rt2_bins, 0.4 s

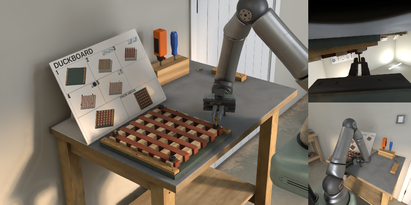R 331 205 69, -45 89 -10, -89 -45 0, 8. Base. Camera -463 1446 897, 58 -67 -46, -77 -64 -4

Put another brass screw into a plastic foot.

0 128 129 122 128 128 128 255 128 128 128
